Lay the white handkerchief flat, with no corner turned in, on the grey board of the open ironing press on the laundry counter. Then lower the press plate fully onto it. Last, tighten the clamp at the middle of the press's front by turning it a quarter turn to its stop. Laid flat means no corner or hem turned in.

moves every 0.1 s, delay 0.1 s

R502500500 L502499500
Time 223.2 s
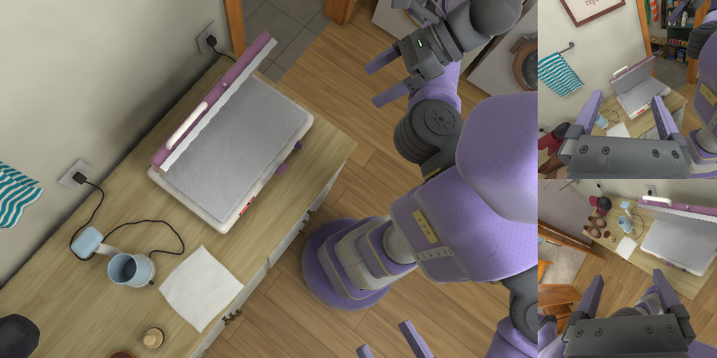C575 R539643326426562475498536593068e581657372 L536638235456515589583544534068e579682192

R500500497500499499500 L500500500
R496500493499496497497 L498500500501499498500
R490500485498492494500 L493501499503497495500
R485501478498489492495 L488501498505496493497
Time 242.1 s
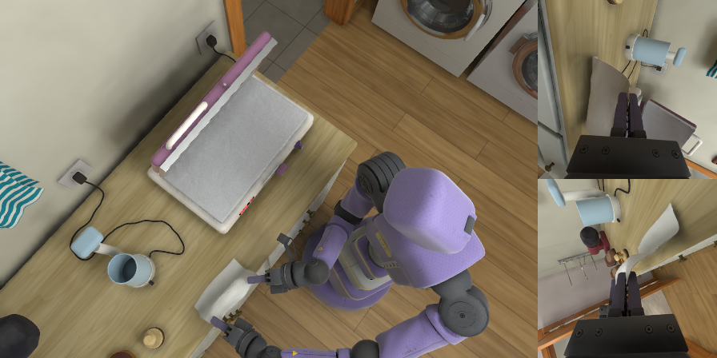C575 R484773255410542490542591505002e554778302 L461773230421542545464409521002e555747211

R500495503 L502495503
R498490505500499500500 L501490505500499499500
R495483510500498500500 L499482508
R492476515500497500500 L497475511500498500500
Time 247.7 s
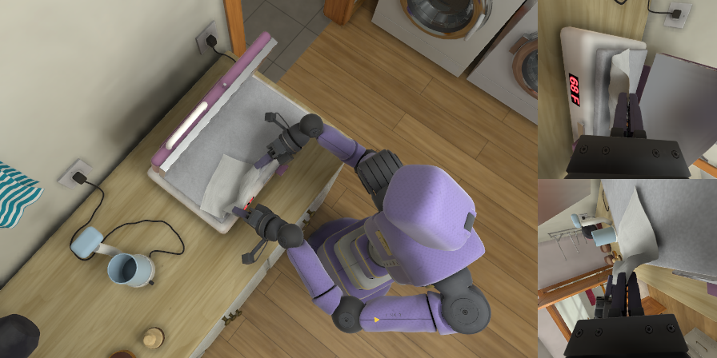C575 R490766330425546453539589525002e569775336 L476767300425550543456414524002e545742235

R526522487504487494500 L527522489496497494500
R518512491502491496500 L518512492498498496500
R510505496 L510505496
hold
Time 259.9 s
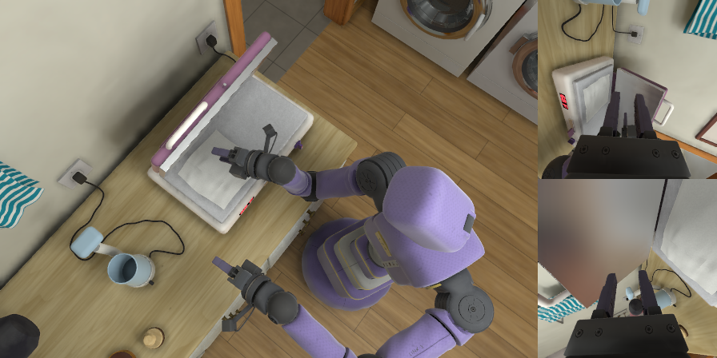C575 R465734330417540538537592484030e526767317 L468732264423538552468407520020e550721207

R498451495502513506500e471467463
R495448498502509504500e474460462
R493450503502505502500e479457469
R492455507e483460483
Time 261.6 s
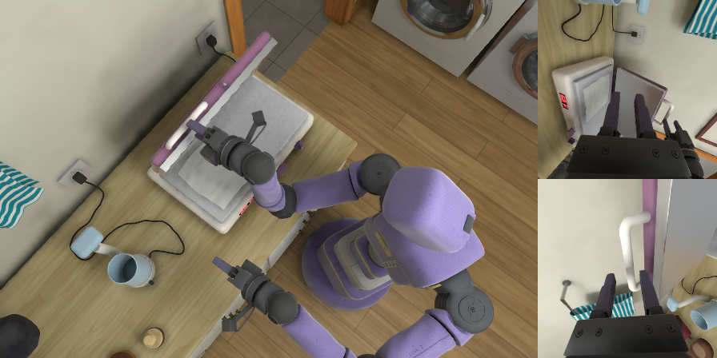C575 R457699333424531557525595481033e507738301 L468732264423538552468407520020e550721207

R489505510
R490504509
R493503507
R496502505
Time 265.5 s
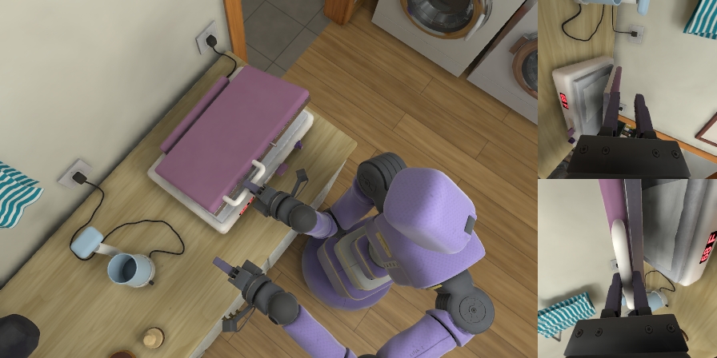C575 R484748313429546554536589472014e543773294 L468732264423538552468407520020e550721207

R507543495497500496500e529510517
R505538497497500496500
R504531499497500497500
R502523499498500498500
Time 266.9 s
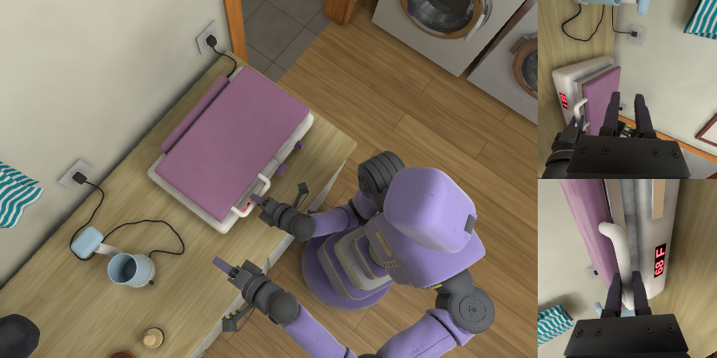C575 R486773311432552552542585469014e563779303 L468732264423538552468407520020e550721207

hold
R501499500
hold
hold
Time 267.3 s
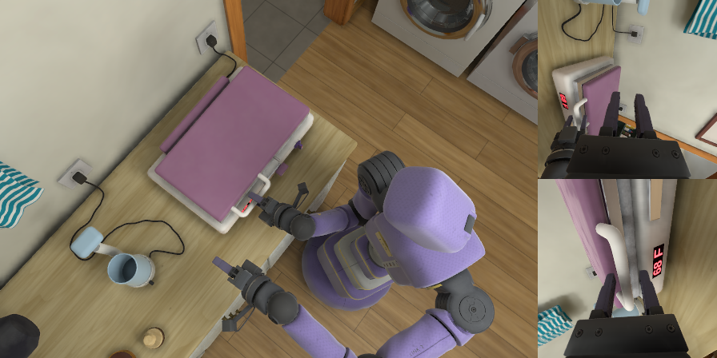C575 R487774311433553551542585468033e563779303 L468732264423538552468407520020e550721207

hold
R503498499
R506497498501499500500
R511494497504496497500
R514492496508493493500e498501506
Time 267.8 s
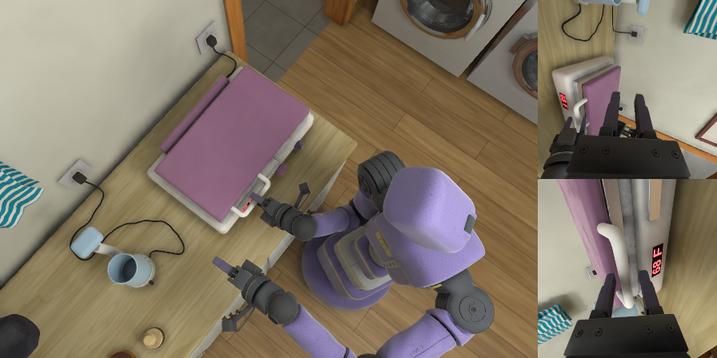C575 R488773310432553551543585470033e564779303 L468732264423538552468407520020e550721207

R517491495514490490500e496501509
R519491495519486487500e500501506
R519494498524483485500e510500505
R518499503528482484500e515499512
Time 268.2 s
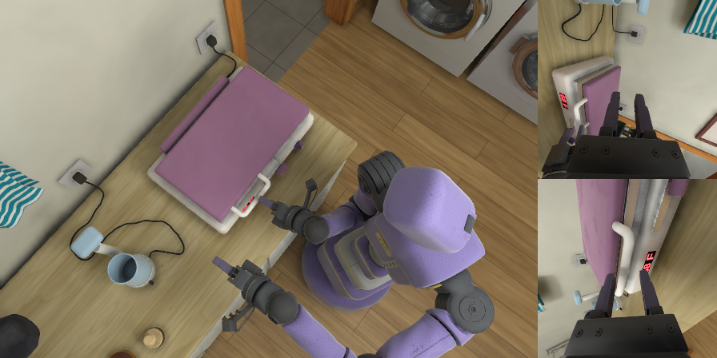C575 R495769308432552551560580499033e565780306 L468732264423538552468407520020e550722207

R515505509532481484500e514499526
R512509513536480484497
R510511515539480482500
R510512515540481480500
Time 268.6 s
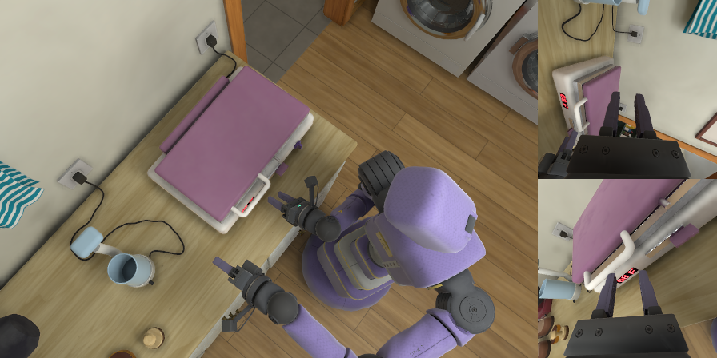C575 R501772313428542555569549553030e572779317 L468732264423538552468407520020e550721207

R510512514541483480500
R510511514542484479500
R510511514543486478500
R510511514543487478500
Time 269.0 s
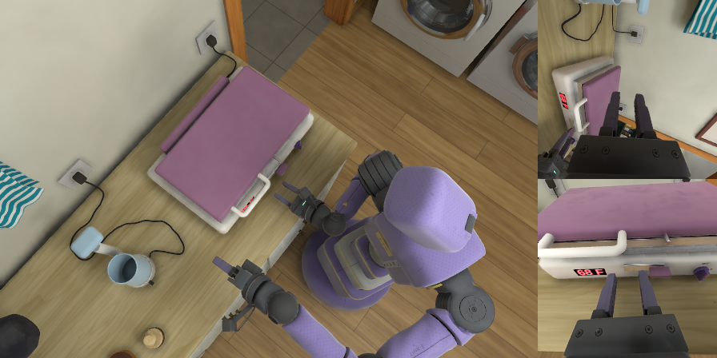C575 R505778319424528558556482581030e575775333 L468732265423538552468407520020e550721207

R510511514542489479500
R511511513541491480497
R511511513539494482497
R511511514536496484500e496493512
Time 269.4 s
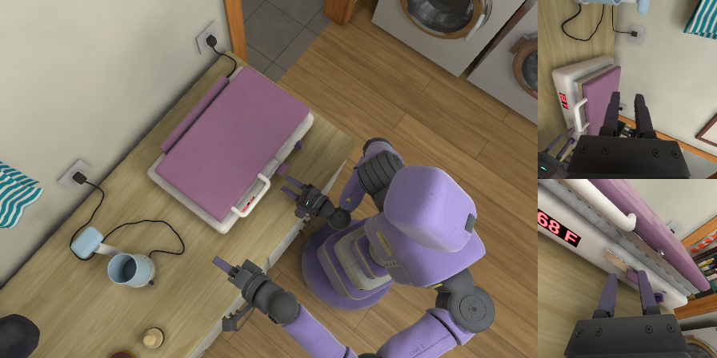C575 R509783325421514560528422556027e576770344 L468732265423538552468407520020e550721207

R510510513533497485500
R508509511529498487500
R506506507523499488500
R505503504517500490500
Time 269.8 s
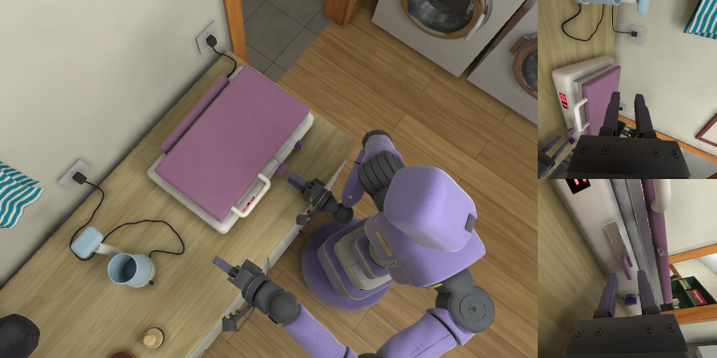C575 R512787331420501560507401512027e575767348 L468732265423538552468407520020e550721207

R503501502510501494500
hold
hold
R497499502
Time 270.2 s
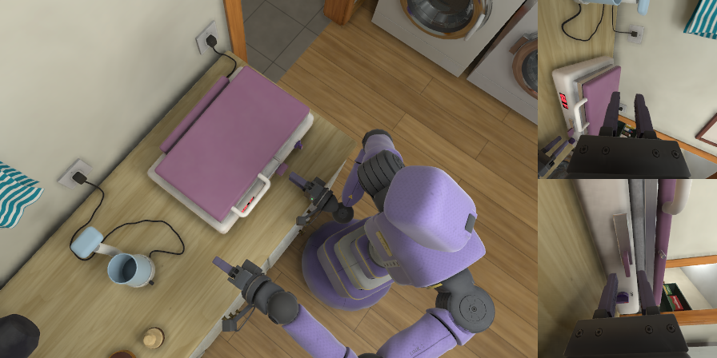C575 R513788332420500561500400500027e575766349 L468732264423538552468407520020e550721207

R493499506
R491499508
R489499509
R490499509
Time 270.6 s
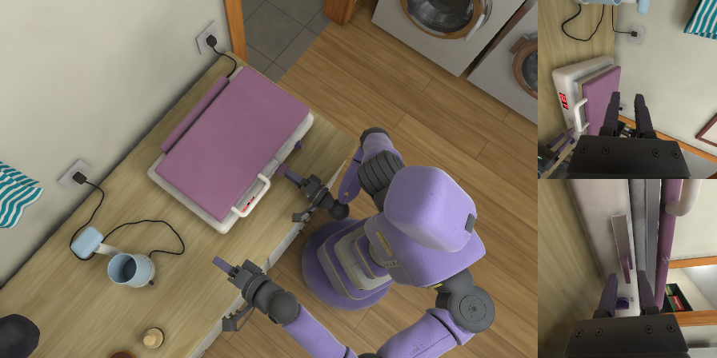C575 R509788335420500561500400500027e573766350 L468732265423538552468407520020e550721207

R492499507
R496499503
hold
R502499500
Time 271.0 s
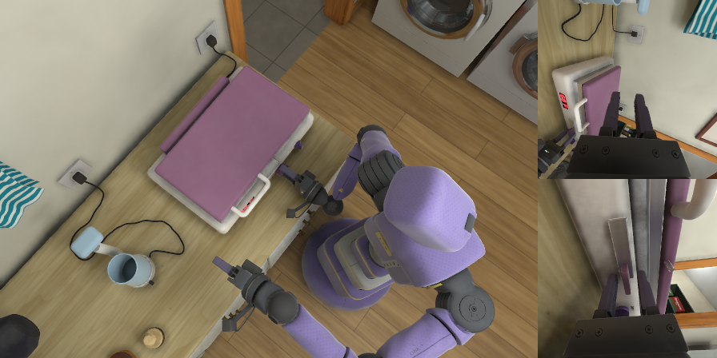C575 R506788337420500561500400500027e571765351 L468732265423538552468407520020e550721207

R502499500500500500473
hold
hold
hold
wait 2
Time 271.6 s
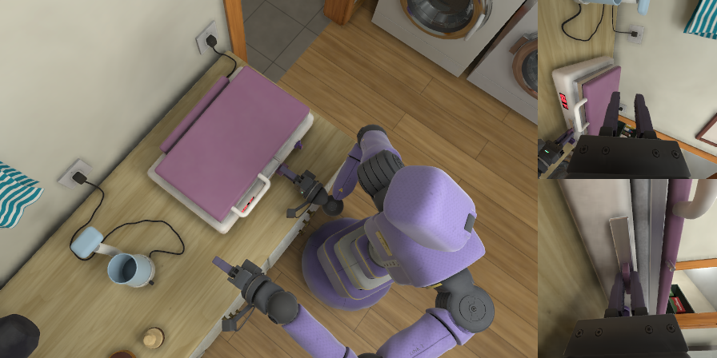C575 R506788337420500561500400500008e571765351 L468732265423538552468407520020e550722207

hold
hold
R501497500494500506500
R501497500487500511500
R501497500478500517500
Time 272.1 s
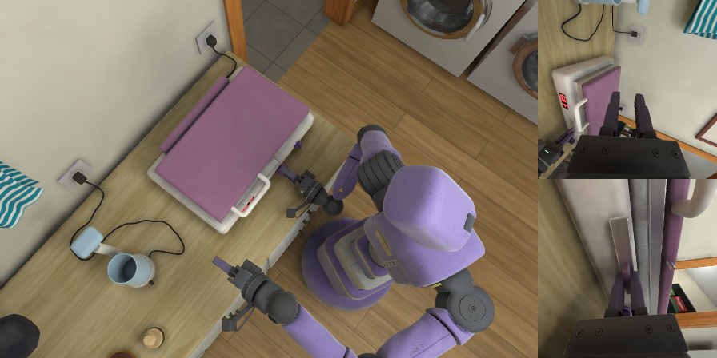C575 R506788337420500561503400504008e571765351 L468732265423538552468407520020e550721207

R501497500471500523500
R501497500466500527500
R501497500463500529500
R501497499462500530500e502502497
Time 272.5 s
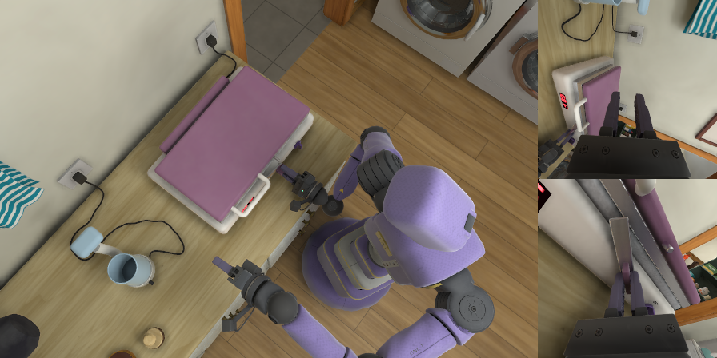C575 R506788337420500560533416544008e574765350 L468732265423538552468407520020e550721207

R501497499463500529500
R501497499464500528500
R501497500465500527500
R501497500466500526500
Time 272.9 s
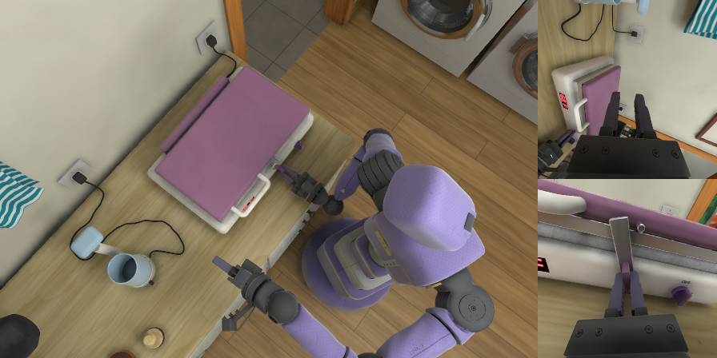C575 R506788337420500560558473577008e576766349 L468732265423538552468407520020e550721207

R501497500468500525500
R501497499470500523500
R501498499472500521500
R501499499477500517500
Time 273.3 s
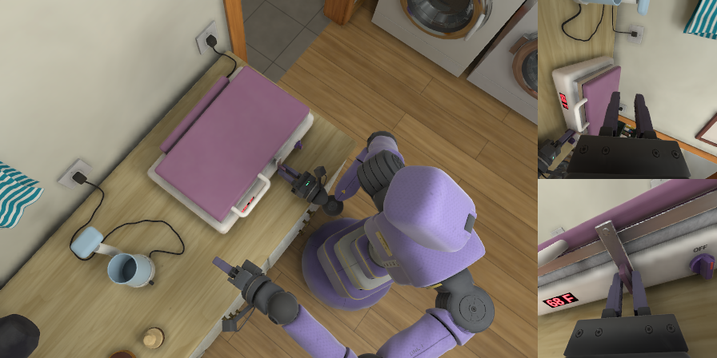C575 R506788337421500561558531576014e578766347 L468732264423538552468407520020e550721207

R501500499482500514500e498501500
R501500499489500509500
hold
hold
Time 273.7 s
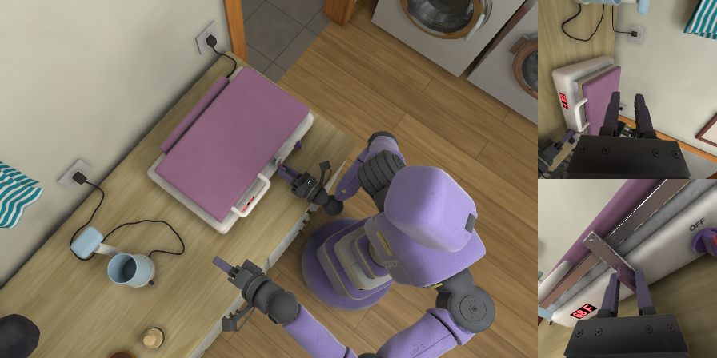C575 R506788337421500561550556566021e578766347 L468732265423538552468407520020e550722207

R501500499496500503513
hold
hold
R502499500
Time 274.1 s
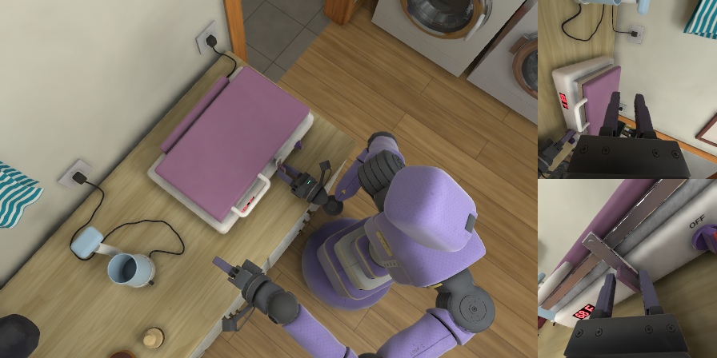C575 R506788337420500561549559564034e578767347 L468732265423538552468407520020e550722207

hold
hold
R502499499
R505499497
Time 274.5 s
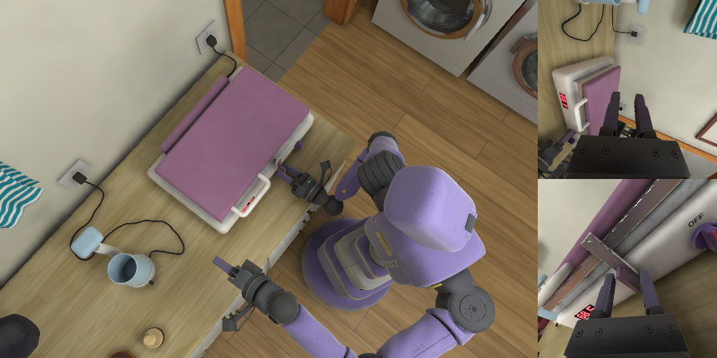C575 R506788337420500561549560563034e578767347 L468732265423538552468407520020e550721207

R510499493
R514499489
R516498485
R510496480
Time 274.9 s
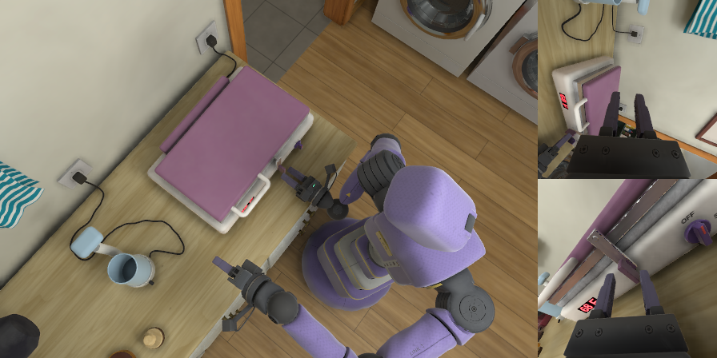C575 R510788333421500561549560563034e581767346 L468732265423538552468407520020e550721207

R502494477
R498494481
R498495487
hold
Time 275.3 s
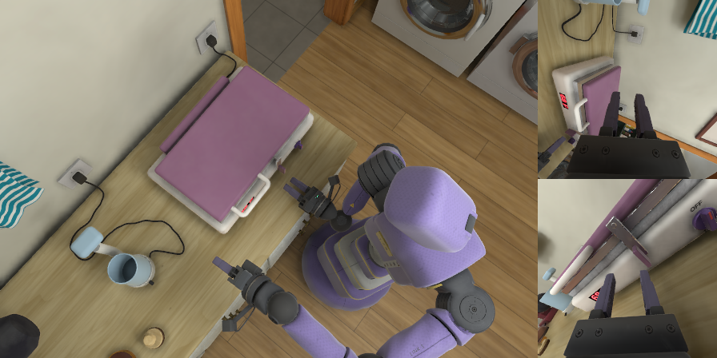C575 R511786325421500561549560563034e581770340 L468732264423538552468407520020e550722207

hold
R501499500
hold
hold
